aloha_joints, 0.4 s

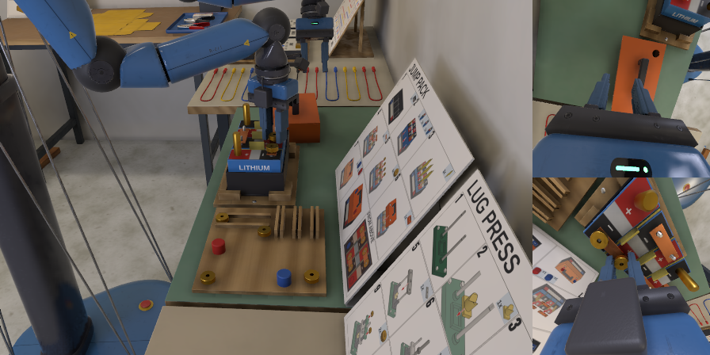R joints -17 17 84 0 -102 142, 522 -81 116, 0 0 -100, -82 57 0, 25. L joints 9 37 57 24 -98 81, 636 218 160, -2 -41 -91, -100 4 0, 40. Torso joints 843. Base. Camera 513 -1028 570, -1 86 -51, 100 -1 -4
[0.165, 0.645, 0.993, 0.415, -1.716, 1.414, 0.43, -0.295, 0.302, 1.471, 0.002, -1.775, 2.477, 0.26, 0.843, 0.000, 0.000, 0.000]

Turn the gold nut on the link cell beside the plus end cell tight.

[0.165, 0.645, 0.994, 0.415, -1.716, 1.414, 0.43, -0.295, 0.304, 1.467, -0.001, -1.776, 2.858, 0.42, 0.843, 0.000, 0.000, 0.000]
